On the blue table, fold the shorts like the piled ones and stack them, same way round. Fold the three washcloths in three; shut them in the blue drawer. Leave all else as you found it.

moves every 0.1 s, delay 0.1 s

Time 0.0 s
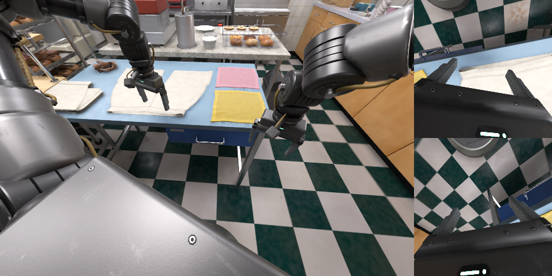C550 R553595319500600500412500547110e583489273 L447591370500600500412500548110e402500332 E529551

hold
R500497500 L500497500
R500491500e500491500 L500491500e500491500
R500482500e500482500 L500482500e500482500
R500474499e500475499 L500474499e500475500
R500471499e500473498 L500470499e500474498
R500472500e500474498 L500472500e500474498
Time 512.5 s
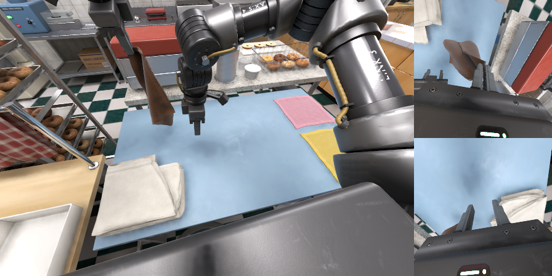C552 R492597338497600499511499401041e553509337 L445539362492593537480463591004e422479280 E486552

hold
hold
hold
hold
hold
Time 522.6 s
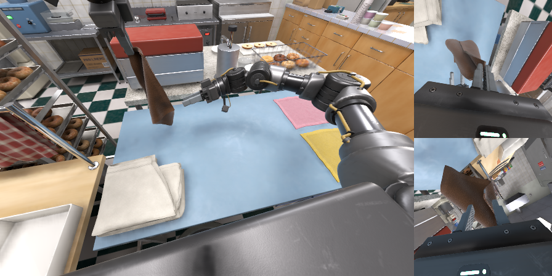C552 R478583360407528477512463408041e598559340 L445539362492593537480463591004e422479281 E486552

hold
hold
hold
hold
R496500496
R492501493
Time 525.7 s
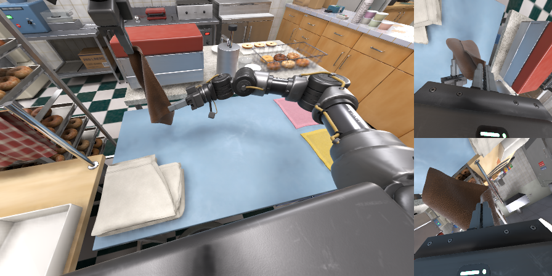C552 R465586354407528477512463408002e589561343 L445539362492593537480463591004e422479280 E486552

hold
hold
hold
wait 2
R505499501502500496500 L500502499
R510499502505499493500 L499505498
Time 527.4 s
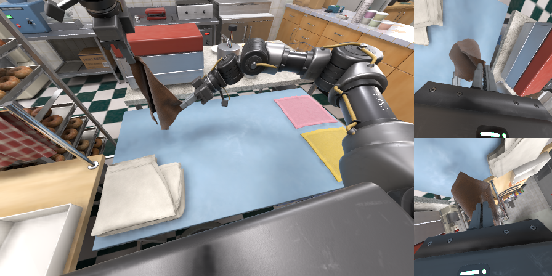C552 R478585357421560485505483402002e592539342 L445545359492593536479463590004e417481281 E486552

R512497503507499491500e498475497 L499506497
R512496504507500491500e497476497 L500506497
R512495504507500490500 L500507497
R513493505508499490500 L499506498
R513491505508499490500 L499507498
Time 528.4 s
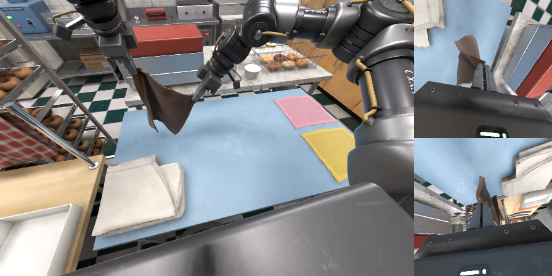C552 R490579362444583501505505400002e587518338 L444553357492593536479463590004e412484282 E486552

R508489505507499490500 L500506498
R506489504507500491500 L500507498
R505490504508499491500 L499507497
R504490503508499490500 L499507497
R503490503508499490500 L499506497
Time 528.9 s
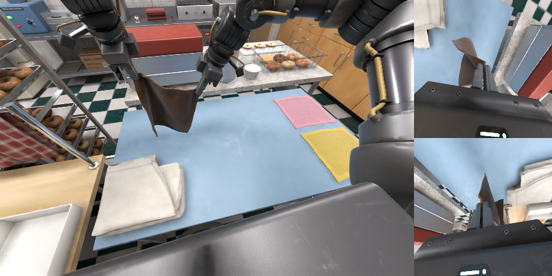C552 R493574364458590511508516402002e580508336 L444556356492593536479463590004e410485283 E486552

R502489503508500490500 L499507497
R502490503507500490500 L499507497
R502489503507500490500e479478489 L499507498
R502490503507499490500 L499507498
R501489502508499490500 L499507497
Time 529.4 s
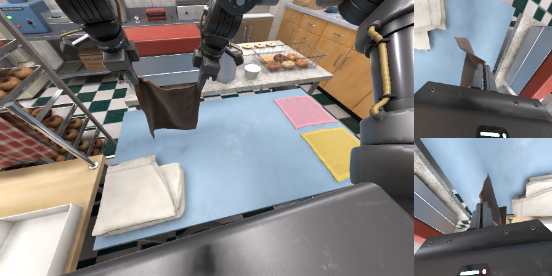C552 R494569365473594522512526404002e571498331 L443559355492593536479463590004e409486283 E486552

R501490502508499490500 L500506497
R501489503508499490500 L500506497
R502490503508499490500e478481486 L499507497
R502490502507500491500e479478482 L499507498
R501494501505500494500
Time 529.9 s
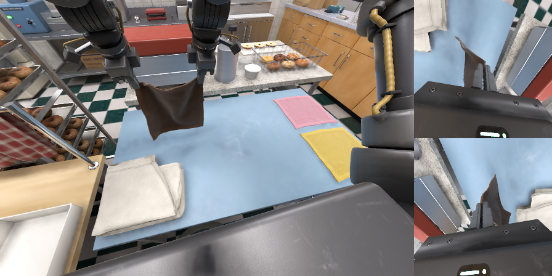C552 R495564367488593534519535408002e561489325 L443563354492593536479463590004e407488284 E486552

L500501499
hold
hold
R501500500
hold
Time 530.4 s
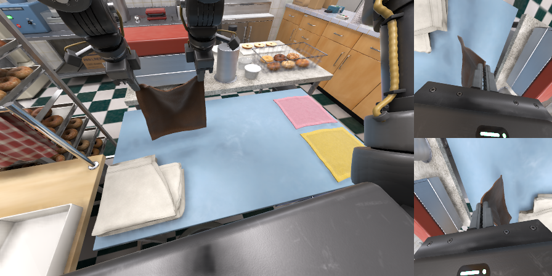C552 R495563367492593536520537409002e559488324 L443563354492593536479463590004e407488284 E486552

hold
R499499499 L499500499
hold
hold
hold
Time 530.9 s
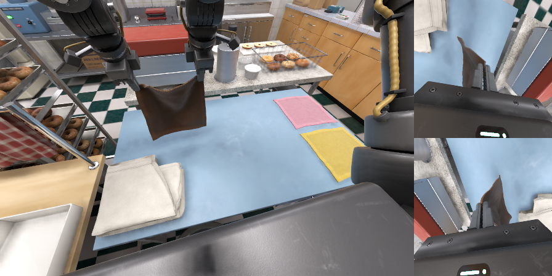C552 R495563367492593536520537409002e559488324 L443563354492593536479463590004e407488284 E486552

hold
hold
hold
L500500500
hold
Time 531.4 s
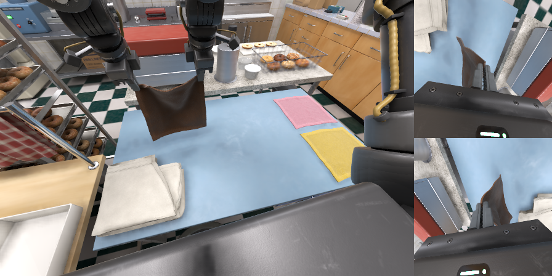C552 R495562367492593536520537409002e559488324 L443563354492593536479463590004e407488284 E486552

hold
hold
hold
hold
hold
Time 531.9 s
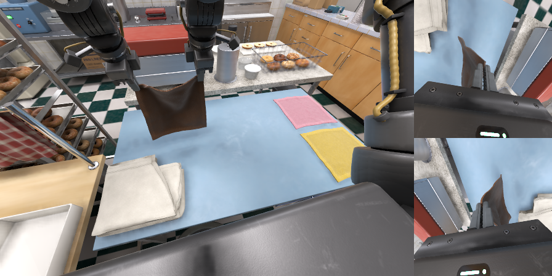C552 R495563367492593536520537409002e559488324 L443564354492593536479463590004e407488284 E486552

hold
B500500497
B500500492
B500500485
B500500478
R502500500 B500500472
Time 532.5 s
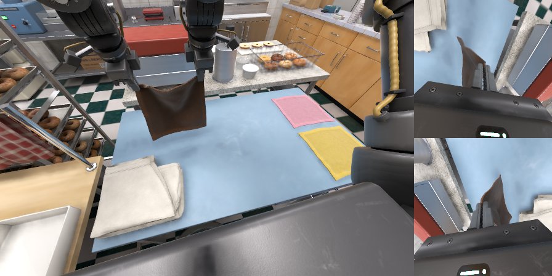C552 R495563367492593536520537409002e559488324 L443564354492593536479463590004e407488284 E486552

B500500466
L502500500 B500500461
B500500455
R501500500 B500500450
L501499500 B500500445
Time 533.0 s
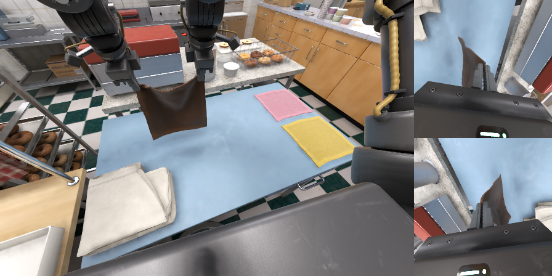C552 R495563367492593536520537409002e561488323 L443564354492593536478463590004e409488286 E486552

L501499500500501501500 B500500440
B500500435
R501499499 B500500432
R501499499 B500500427
B500500424
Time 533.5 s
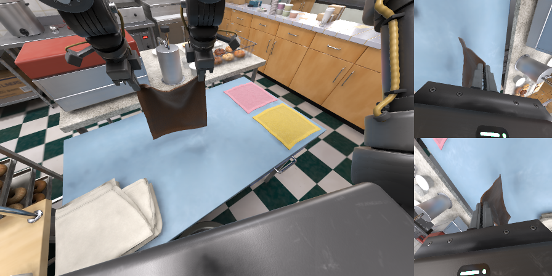C552 R496563367492593536520537410002e560488324 L443564354492593536479463590004e408488284 E486552

L501500500 B500500421
R501500500 B500500419
B500500415
B500500414
R501499499 B500500412
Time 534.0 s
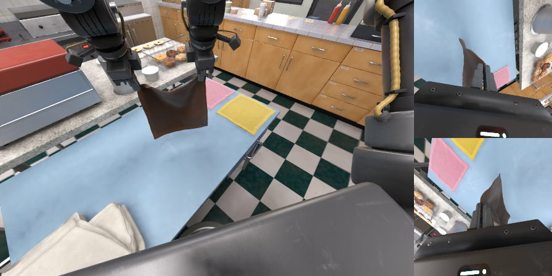C552 R496563367492593536520537409002e563488322 L443564354492593536479463590004e410488287 E486552

B499500411
B499500411
B500500410
B500500411
B500500413
